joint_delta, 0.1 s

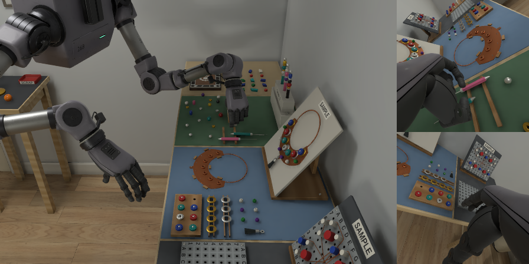R joints -17 70 133 38 -63 46, 430 -399 149, 0 0 -100, 100 0 0, 96, tips 15 -12 123, 26 105 124, 5 106 125, -16 106 122, -40 102 103. L joints 26 -8 93 23 -96 -52, 559 126 56, 2 0 -100, -49 87 -1, 9, tips 15 -29 108, 22 -63 109, 5 -43 74, -11 -40 66, -27 -38 59. Torso joints 560. Base. Camera 879 -974 777, -32 77 -55, 93 38 -1

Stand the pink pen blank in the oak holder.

R499502500501502502500 L610494313499483582500t500501500i500500500m500500500r500500500l500500499 B500500500
